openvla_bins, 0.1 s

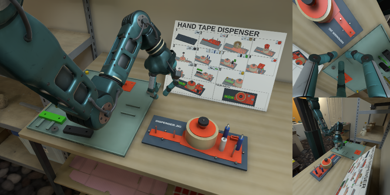R 44 -19 772, 0 78 63, -100 -2 3, 24, tips 0 -21 153, 18 10 152, -17 10 153. Base. Camera 614, -1 -78 -63

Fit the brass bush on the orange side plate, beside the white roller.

106 124 133 129 117 120 43 128 128 128 128 128 128 128 128 128 128 128 128
